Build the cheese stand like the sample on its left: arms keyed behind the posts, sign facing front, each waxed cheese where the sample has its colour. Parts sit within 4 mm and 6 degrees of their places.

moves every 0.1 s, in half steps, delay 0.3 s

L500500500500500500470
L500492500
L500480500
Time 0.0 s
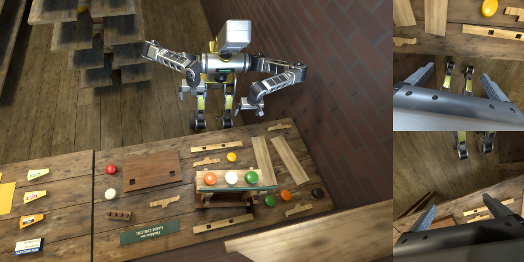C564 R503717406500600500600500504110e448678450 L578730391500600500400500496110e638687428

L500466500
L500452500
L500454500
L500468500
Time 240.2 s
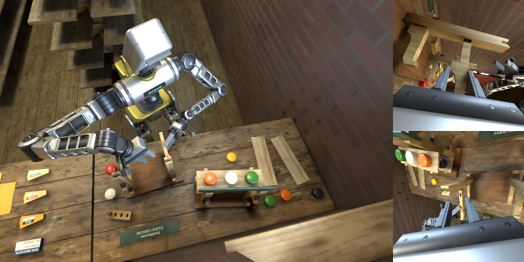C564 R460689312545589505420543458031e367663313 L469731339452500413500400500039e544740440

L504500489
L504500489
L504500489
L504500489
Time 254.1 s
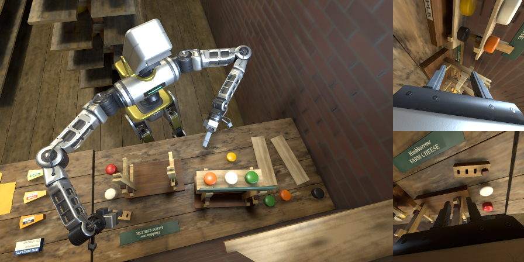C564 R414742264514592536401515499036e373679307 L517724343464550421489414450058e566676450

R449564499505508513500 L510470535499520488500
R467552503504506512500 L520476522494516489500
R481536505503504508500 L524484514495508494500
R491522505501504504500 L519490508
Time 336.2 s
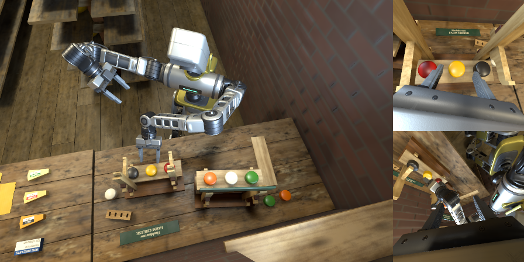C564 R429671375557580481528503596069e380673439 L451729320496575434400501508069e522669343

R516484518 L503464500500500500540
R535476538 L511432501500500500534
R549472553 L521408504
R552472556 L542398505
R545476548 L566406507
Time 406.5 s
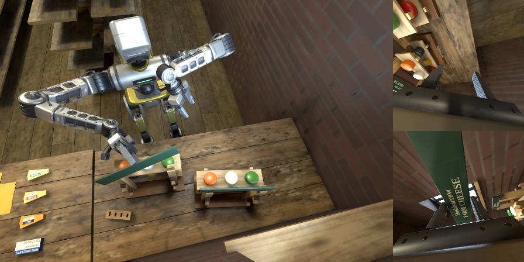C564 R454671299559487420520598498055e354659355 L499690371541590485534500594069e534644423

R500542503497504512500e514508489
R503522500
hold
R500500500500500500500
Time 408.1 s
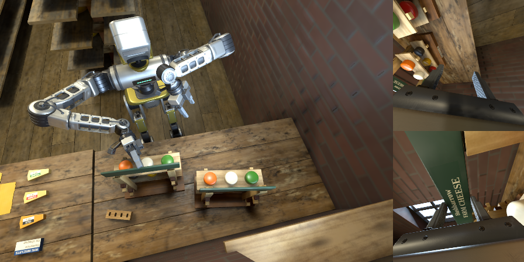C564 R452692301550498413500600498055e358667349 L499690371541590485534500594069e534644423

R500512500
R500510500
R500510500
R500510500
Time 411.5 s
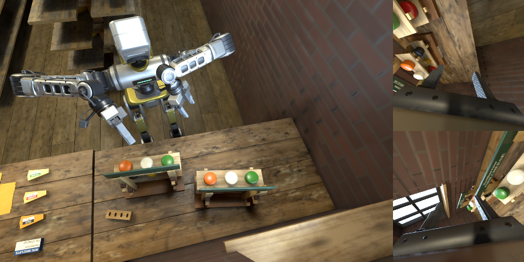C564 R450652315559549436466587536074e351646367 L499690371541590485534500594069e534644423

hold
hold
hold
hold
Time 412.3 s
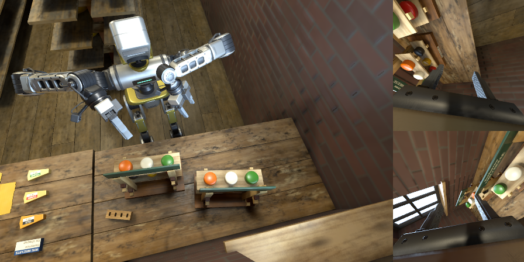C564 R449647316559553439463585538074e353645368 L499690371541590485534500594069e534644423

hold
hold
hold
hold
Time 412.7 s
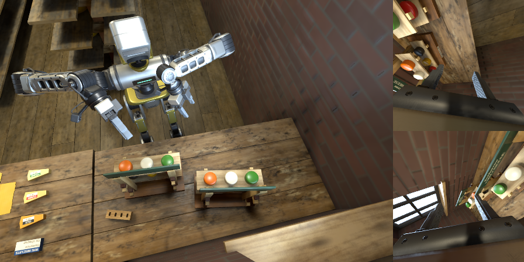C564 R449647316559553438463585538074e353645368 L499690371541590485534500594069e534644423

done
